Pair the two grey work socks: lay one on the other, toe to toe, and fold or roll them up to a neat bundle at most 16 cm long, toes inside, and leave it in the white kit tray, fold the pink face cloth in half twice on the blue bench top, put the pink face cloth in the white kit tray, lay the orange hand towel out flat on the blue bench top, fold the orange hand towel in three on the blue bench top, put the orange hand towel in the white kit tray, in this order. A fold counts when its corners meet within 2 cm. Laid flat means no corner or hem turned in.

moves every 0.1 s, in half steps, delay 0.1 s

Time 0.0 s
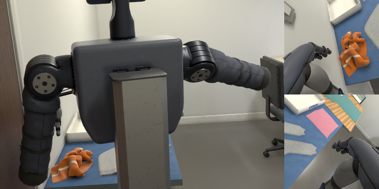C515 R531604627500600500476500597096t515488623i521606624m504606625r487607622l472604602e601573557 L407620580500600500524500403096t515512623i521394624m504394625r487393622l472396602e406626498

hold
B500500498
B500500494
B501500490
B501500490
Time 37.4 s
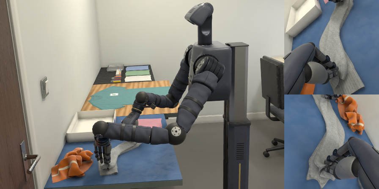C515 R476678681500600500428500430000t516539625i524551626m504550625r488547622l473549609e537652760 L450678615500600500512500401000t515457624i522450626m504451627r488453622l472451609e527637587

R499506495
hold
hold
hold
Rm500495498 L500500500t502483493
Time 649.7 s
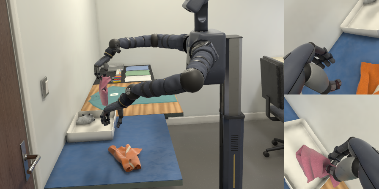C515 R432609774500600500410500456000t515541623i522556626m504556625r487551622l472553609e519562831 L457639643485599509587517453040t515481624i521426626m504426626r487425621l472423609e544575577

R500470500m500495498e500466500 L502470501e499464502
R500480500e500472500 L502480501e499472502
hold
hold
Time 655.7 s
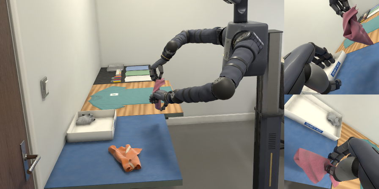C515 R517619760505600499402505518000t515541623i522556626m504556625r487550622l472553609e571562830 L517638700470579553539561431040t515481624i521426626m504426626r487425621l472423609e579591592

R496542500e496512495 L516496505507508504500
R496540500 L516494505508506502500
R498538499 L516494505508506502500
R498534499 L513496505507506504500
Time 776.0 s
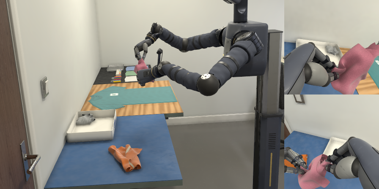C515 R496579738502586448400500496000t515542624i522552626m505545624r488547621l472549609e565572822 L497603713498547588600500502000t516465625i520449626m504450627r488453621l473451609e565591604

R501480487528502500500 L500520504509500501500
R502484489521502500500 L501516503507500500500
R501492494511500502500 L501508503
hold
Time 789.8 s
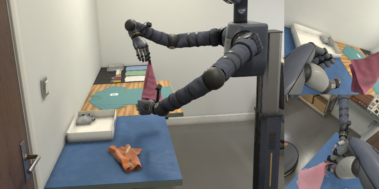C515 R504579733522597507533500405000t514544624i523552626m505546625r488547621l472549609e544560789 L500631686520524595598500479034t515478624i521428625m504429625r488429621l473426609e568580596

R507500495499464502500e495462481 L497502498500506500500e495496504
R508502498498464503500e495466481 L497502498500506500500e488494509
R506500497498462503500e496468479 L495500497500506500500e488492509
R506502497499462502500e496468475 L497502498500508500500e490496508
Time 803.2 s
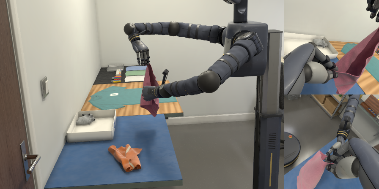C515 R501586737514599505535500406000t514544624i523552626m504547625r488547621l472549609e548544798 L505623712511545589598512482000t513461626i521450625m504452626r488453621l473451609e566585600

R489510510499536502500 L490484494490488506500
R488510512499536502500 L489484491488488505500
R488512512499536502500 L489484491486488504500
R490512513499536502500 L488482493486490504500
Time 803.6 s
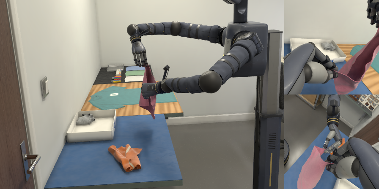C515 R498588740514599501508500400000t514544624i523552626m504546625r488547621l472549609e552545806 L502620710501553584599514490000t513461626i521450625m504452625r488453621l473451609e566585599

R490512513499536502500 L488484493487490502500
R488510512499536502500e521494531 L488486493487490502500
R488510512501536503500e522490529 L488484493487492502500
R491510511501536503500e520488526 L489484491487492502500
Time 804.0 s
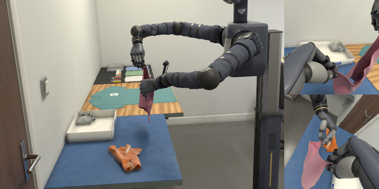C515 R496591742512599497480500402000t515544624i523553626m504546625r488547621l472549609e556544813 L499616708494561579599515496000t513461626i521450625m504452625r488453621l473451609e564580599

R490512513499536502500 L489486491487492499500
R488510512499538502500 L488484493485494498500
R488510512502538501500 L487482495485496498500
R490510513502536501500 L486484492485494498500
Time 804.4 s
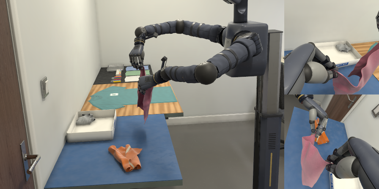C515 R493594745510599495453500412000t515544624i523553626m504546625r488547621l472549609e560542818 L497613706491570571599514499000t513461626i521450625m504452625r488453621l473451609e561574600

R489510510501536503500 L486484492485494498500i499512495
R489512510501536503500 L488484493485496498500
R489510510502536501500e511476504 L486484492486498496500
R490510513502536501500e509472501 L486486492486498496500
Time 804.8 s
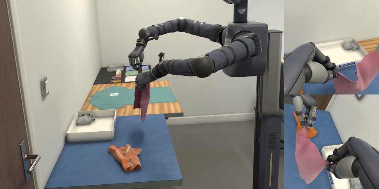C515 R491596747507599493431500428000t515544624i523553626m504546625r488547621l472549609e563538820 L493610704490577563599512501000t514461626i521452625m504453625r488453621l473451609e558567602

R489510510502536501500e508470498 L485484494486498496500
R489510510502536501500 L485484494484498495500
R489510510502538501500 L486484492484500495500
R489510510502538501500 L486484492485500494500e487460514
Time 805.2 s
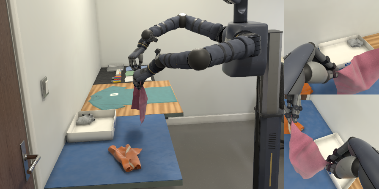C515 R488598750504600492413500450000t515544624i523553626m504546625r488547621l472549609e564532819 L490607702492584554600509501000t514460626i521452625m504453625r488453621l473451609e555560605

R489510510502536501500e499492495 L486484492485500494500e488460516
R488510512502536501500e495504497 L485484494485502494500e490464517
R490512513500536500500e493498491 L485486494485502494500
R489512510500536500500 L487484495485504494500
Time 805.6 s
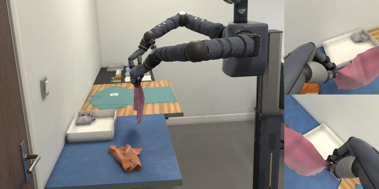C515 R486601752502600492403500475000t515544624i523553626m504546625r488547621l472549609e563531817 L487604700497590544600504499000t514460626i521452625m504453625r488453621l473451609e553552609

R491508507502530501500 L490488494487504495500
R495504504502522501500e492504493 L491490495493502496500
R498502503 L496494495497500498500
R499502502
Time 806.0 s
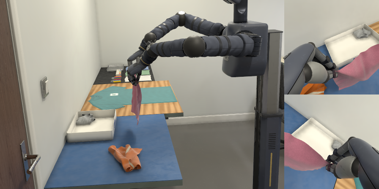C515 R484602753500600493400500492000t515544624i523553626m504546625r488547621l472549609e562531816 L486602699501592538600500497000t513460626i521452625m504453625r488453621l473451609e552549611

L501500503
hold
hold
hold
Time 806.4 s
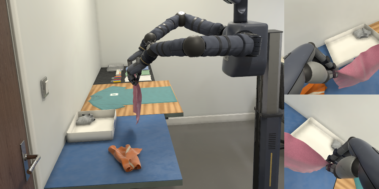C515 R484602753500600493400500492000t515544624i523553626m504546625r488547621l472549609e562531816 L486602699501592538600500497000t513460626i521452625m504453625r488453621l473451609e552549611

hold
hold
R502500501500502500500
hold
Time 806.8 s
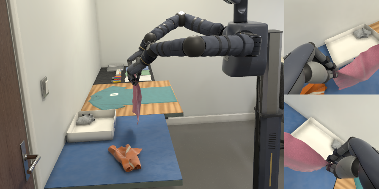C515 R484602753500600493400500492000t515544624i523553626m504546625r488547621l472549609e562531815 L486602699501592538600500497000t513460626i521452625m504453625r488453621l473451609e552549611

hold
hold
hold
hold
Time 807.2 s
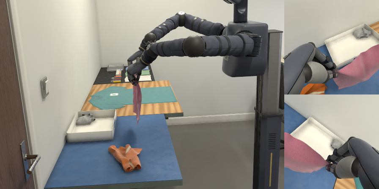C515 R484602753500600493400500492000t515544624i523553626m504546625r488547621l472549609e562531815 L486602699501592538600500497000t513460626i521452625m504453625r488453621l473451609e552549611

hold
hold
hold
hold
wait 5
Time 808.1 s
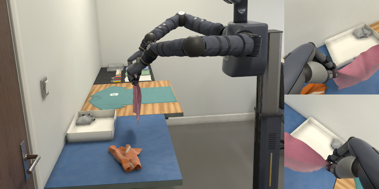C515 R484602753500600493400500492000t515544624i523553626m504546625r488547621l472549609e562531815 L486602699501592538600500497000t513460626i521452625m504453625r488453621l473451609e552549611

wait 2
R486508501 L487508499
R471518502 L471518497
R462524501 L463524497
R460526502 L459524495
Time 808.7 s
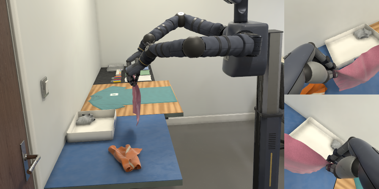C515 R480605754500600493400500492000t515544624i523553626m504546625r488547621l472549609e559534813 L482605699501592538600500497000t513460626i521452625m504453625r488453621l473451609e550551613

R462524501 L461524496
R464524502 L464522498
R464524502 L465522496497500501500e490506522
R462524501 L463522497
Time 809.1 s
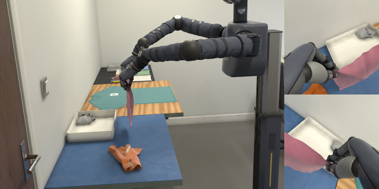C515 R472611754501600493400500492000t515544624i523553626m504546625r488547621l472549609e554539808 L473610698501593538600500497000t513460626i521452625m504453625r488453621l473451609e548554618

R464522502e480516474 L463522497
R468520502 L467520497
R481512501 L480512498
hold
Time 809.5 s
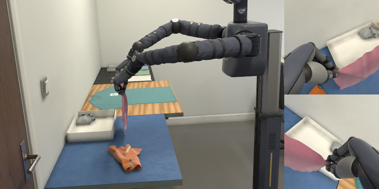C515 R464616754501600493400500492000t515544624i523553626m504546625r488547621l472549609e551542804 L465615697501593537600500497000t513460626i521452625m504453625r488453621l473451609e546557622

L503498499
hold
hold
hold
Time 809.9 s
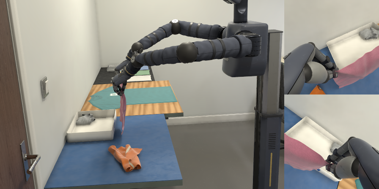C515 R464615754500600493400500492000t515544624i523553626m504546625r488547621l472549609e551542804 L466615697501593537600500497000t513460626i521452625m504453625r488453621l473451609e546557622

hold
hold
hold
hold
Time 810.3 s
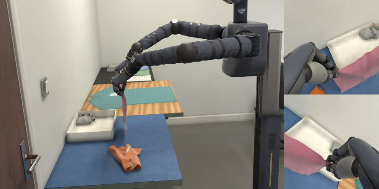C515 R464616754500600493400500492000t515544624i523553626m504546625r488547621l472549609e551542804 L465615697501593537600500497000t513460626i521452625m504453625r488453621l473451609e546557622

hold
hold
hold
hold
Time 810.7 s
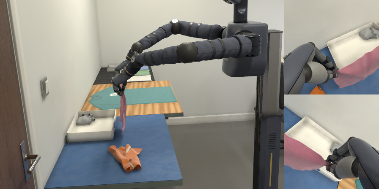C515 R464615754500600493400500492000t515544624i523553626m504546625r488547621l472549609e551542804 L465615697501593537600500497000t513460626i521452625m504453625r488453621l473451609e546557622

R503502499 L503502499
R507514500 L509514501
R513528501 L513528501
R518534501 L518534501
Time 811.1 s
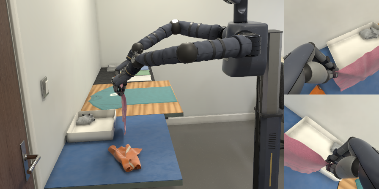C515 R465618754500600493400500492000t515544624i523553626m504546625r488547621l472549609e551543805 L467617697501593537600500497000t513460626i521452625m504453625r488453621l473451609e546558621

R521534500501500498500 L520534502
R525536501 L527536502501500498500
R531536502e508526521 L532538500
R536536502 L535536500e509514484
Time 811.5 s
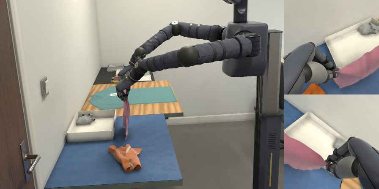C515 R470626754501600493400501492000t515544624i523553626m504546625r488547621l472549609e552547808 L472625698502593537600499497000t513460626i521452625m504453625r488453621l473451609e547562619

R538536502 L537536501e509514484
R539536500 L538534502e509516484
R539538500 L541538501e508518486
R540538503 L541538501
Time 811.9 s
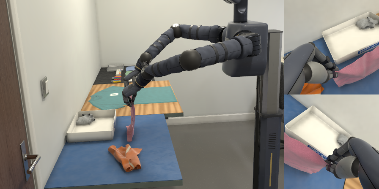C515 R478634755501600493400500493000t515544624i523553626m504546625r488547621l472549609e554550812 L480633698502593537600500497000t513460626i521452625m504453625r488453621l473451609e549565616

R543542502 L543540502
R546542501 L546542501
R546542501 L546542501
R545540503 L546540501
